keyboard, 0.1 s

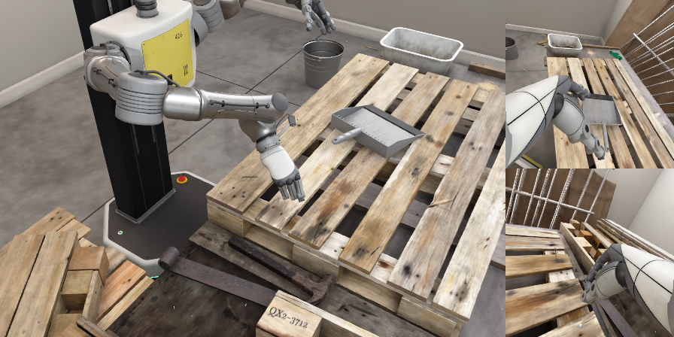R 118 870 923, 33 94 -10, 24 -18 -95, 0, tips 18 42 122, 20 60 123, 7 48 70, -11 45 62. L 208 619 1421, 39 65 -65, -61 -35 -72, 104, tips 9 10 133, 25 -112 135, 7 -113 135, -11 -113 131. Camera 1095, 0 64 77, 100 0 0

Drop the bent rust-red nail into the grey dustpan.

R> d13 r2 w20 k1 q3 L> d4 r6 w9 q2
